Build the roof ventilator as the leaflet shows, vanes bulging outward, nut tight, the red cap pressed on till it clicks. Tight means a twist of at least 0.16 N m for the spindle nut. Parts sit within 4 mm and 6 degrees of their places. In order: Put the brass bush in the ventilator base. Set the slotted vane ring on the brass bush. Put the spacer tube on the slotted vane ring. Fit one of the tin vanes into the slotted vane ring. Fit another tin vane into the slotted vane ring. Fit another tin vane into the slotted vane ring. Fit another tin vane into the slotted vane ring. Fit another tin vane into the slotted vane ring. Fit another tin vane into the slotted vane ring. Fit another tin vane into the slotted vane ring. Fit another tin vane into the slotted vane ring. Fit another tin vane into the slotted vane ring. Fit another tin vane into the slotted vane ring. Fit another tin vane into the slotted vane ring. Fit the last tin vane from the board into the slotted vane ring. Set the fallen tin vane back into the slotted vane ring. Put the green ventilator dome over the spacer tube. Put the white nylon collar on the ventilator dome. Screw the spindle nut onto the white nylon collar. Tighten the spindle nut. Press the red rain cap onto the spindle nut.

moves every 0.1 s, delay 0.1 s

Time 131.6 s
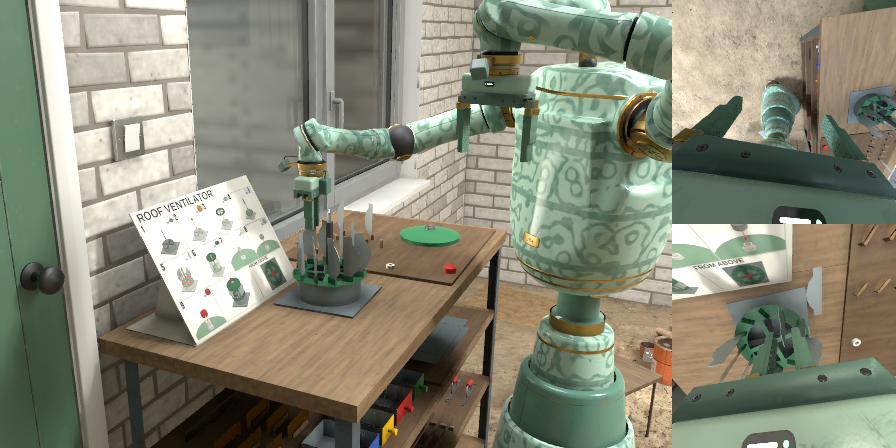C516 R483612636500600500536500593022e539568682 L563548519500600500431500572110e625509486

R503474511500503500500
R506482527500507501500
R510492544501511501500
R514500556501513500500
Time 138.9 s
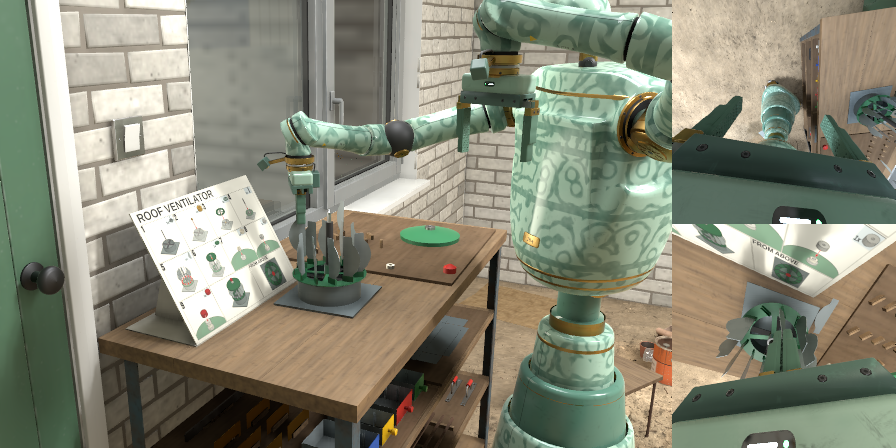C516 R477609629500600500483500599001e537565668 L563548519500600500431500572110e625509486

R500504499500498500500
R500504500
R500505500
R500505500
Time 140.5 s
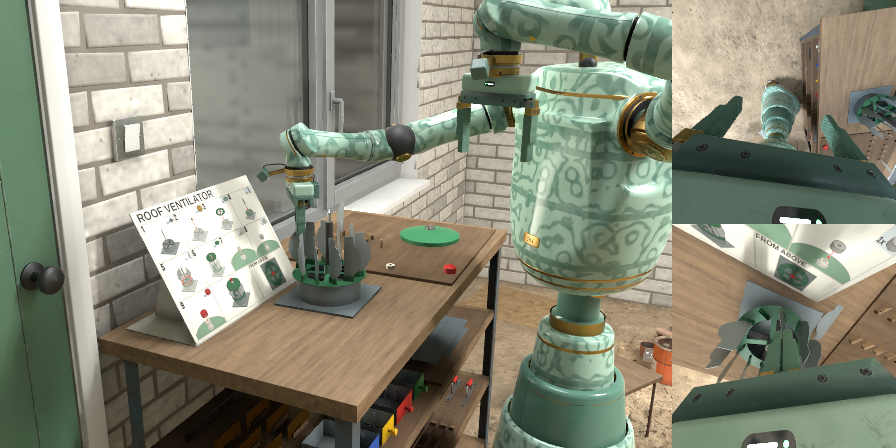C516 R476615628500600500477500597001e537567667 L563548519500600500431500572110e625509486

R506500512500520500500
R509500515500525500500
R511499515501526500500
R511499512501523500500
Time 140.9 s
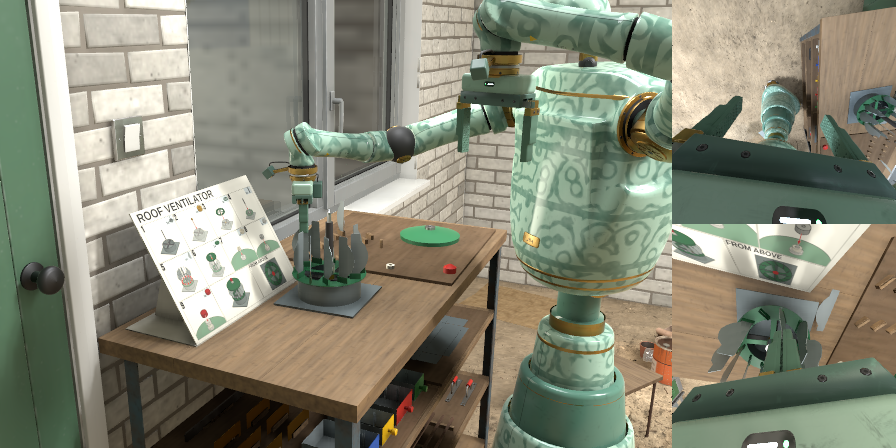C516 R480615633500600500509500600001e539570674 L563548519500600500431500572110e625509486

R509500509500519500500
R507500506500513500500
R505500504500508500521
R502499502501504500500
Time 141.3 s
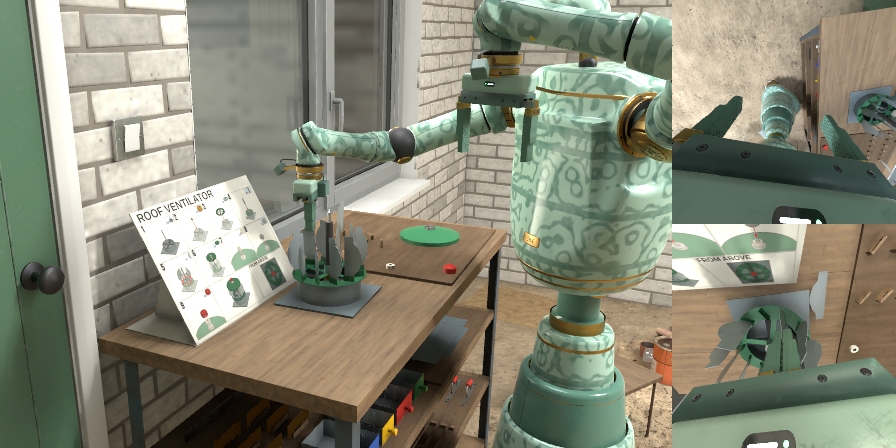C516 R482616636500600500530500595009e540571680 L563548519500600500431500572110e625509486

hold
R501499499500500500500
R501498500
R500489501
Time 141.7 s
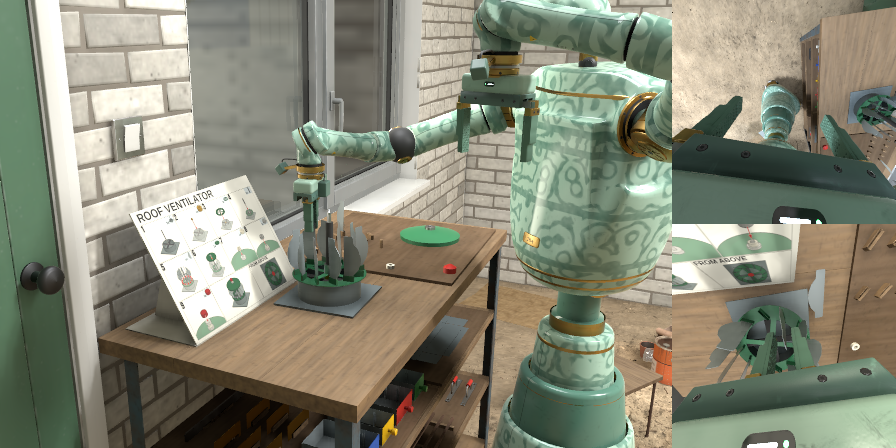C516 R483615636500600500531500595022e540571680 L563548519500600500431500572110e625509486

R500479501
R500475505500502500500
R500476513500504501500
R500486532501508501500
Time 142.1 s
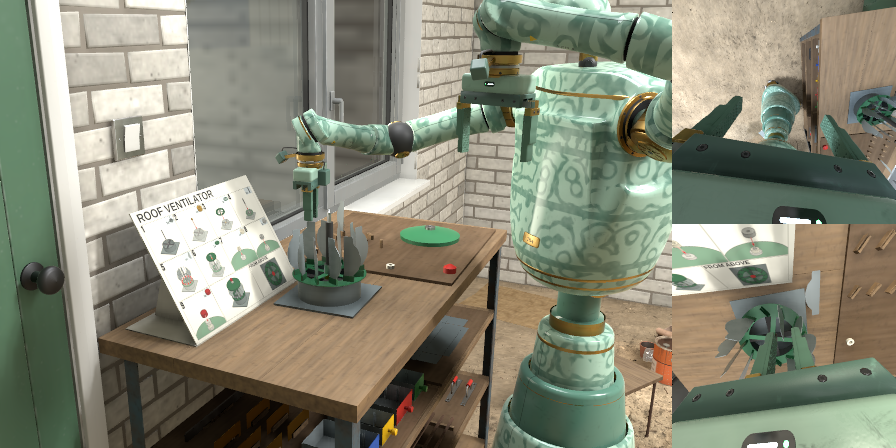C516 R482606638499600500534500594022e539566683 L563548519500600500431500572110e625509486

R501497549501511501500
R503505561500513501500
R505508564500513500500
R506509565500513499500
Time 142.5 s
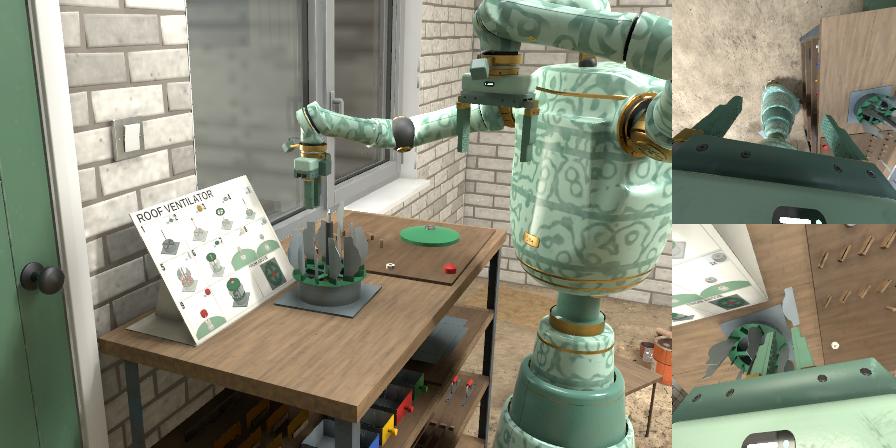C516 R483607661498600501549500587022e544566700 L563548519500600500431500572110e625509486

R506509565500513499500
R506510565500513499500
R506510566500513500500
R506509565500513500500
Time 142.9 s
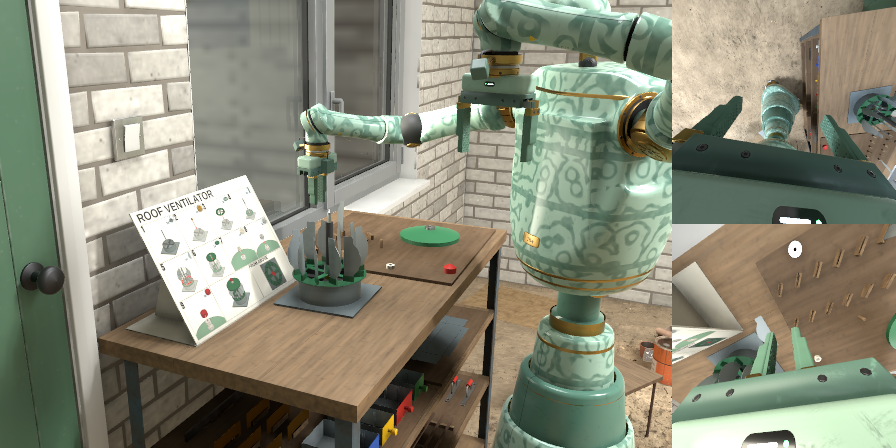C516 R485611689499600501565500576022e553565714 L563548519500600500431500572110e626509486

R506508564500513500500
R506508564500514499500
R507509564500514500500
R506509563500513500500
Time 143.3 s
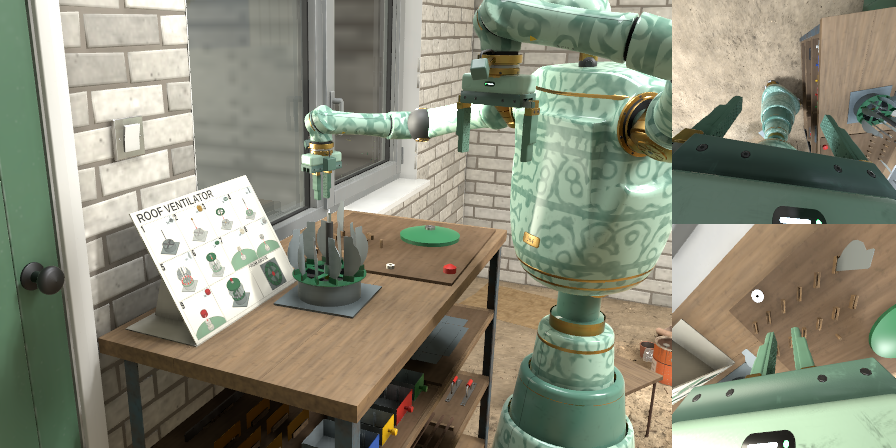C516 R488615715500600500579500562022e560563723 L563548519500600500431500572110e626509486

R506507559500512500500
R506507544500509500500
R507508528500505500500
R505505513501502500500
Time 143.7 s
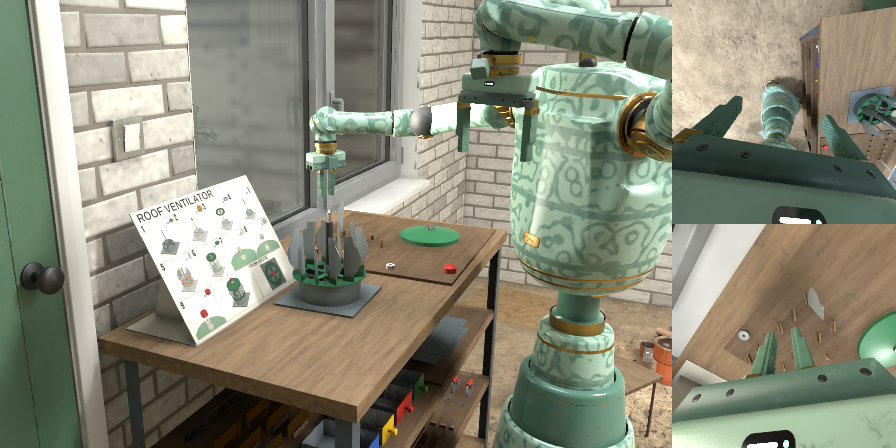C516 R490619735500600499586500551022e562562725 L563548519500600500431500572110e626509486

R502501505
hold
hold
R500500499
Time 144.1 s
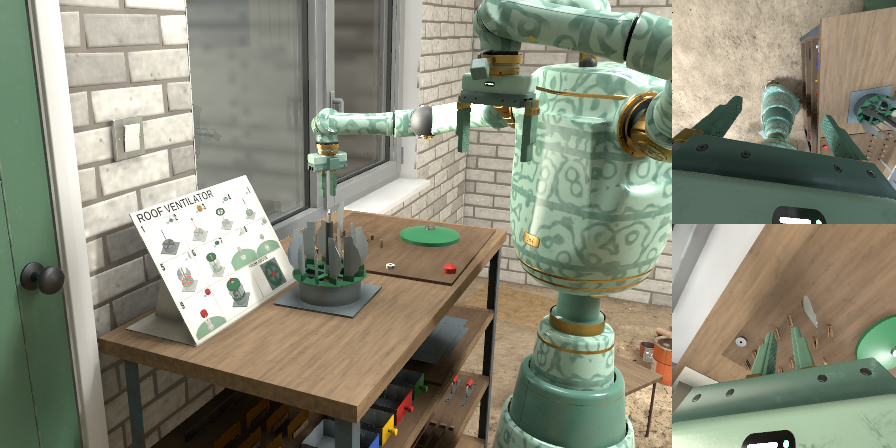C516 R491619736500600500586500550022e562562725 L563548519500600500431500572110e625509486

hold
R501500499
hold
hold
hold
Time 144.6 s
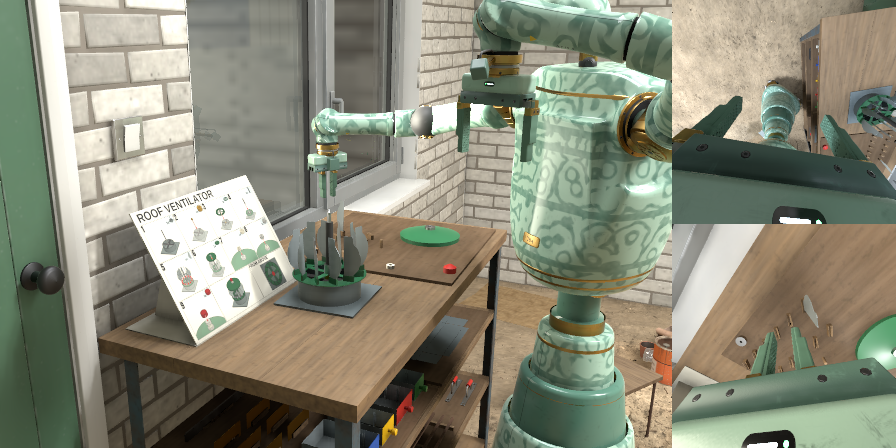C516 R491619736500600500586500551022e563562725 L563548519500600500431500572110e625509486

R508500504
R516501509
R521504513
R521507513
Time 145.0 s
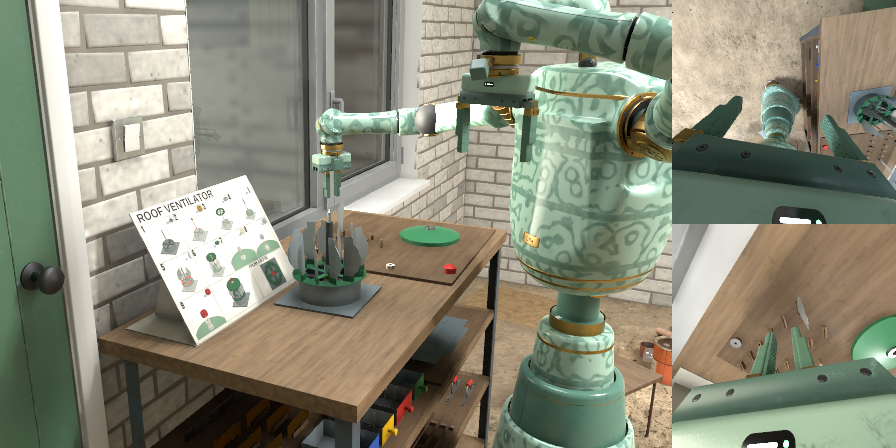C516 R496620739500600501586500550022e568560730 L563548519500600500431500572110e625509486

R516513509
R509517505
R504518502
R502516501
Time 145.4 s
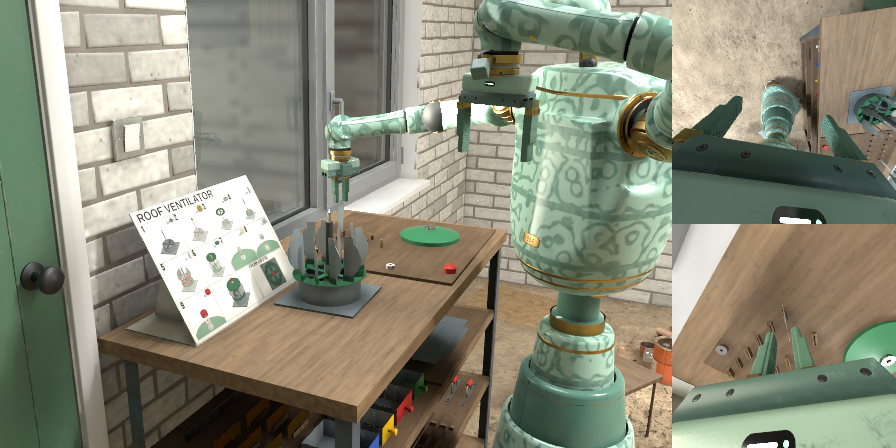C516 R501626741500600500586500550022e571559733 L563548519500600500431500572110e625509486

R501512500
R500508500500500500478
hold
hold
